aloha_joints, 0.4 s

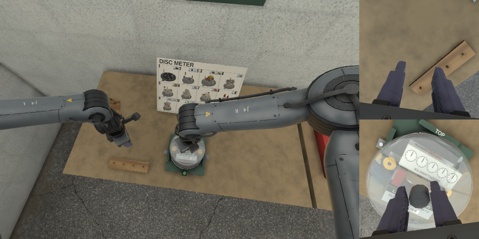R joints 100 3 -125 102 -55 3 -33, 394 -5 158, 0 0 -100, 64 -77 0, 34. L joints 92 50 -120 114 -64 -10 -84, 395 266 145, 0 0 -100, -82 -57 0, 40. Torso joints 543. Base. Head 7 66. Camera 219 7 833, 40 5 -91, 12 -99 0
[1.612, 0.878, -2.090, 1.997, -1.113, -0.171, -1.462, 0.42, 1.745, 0.054, -2.179, 1.780, -0.954, 0.057, -0.578, 0.36, 0.543, 0.000, 0.000, 0.000, 0.123, 1.152]

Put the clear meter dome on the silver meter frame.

[1.612, 0.877, -2.090, 1.997, -1.113, -0.170, -1.462, 0.42, 1.740, 0.060, -2.176, 1.778, -0.956, 0.053, -0.558, 0.21, 0.543, 0.000, 0.000, 0.000, 0.123, 1.152]
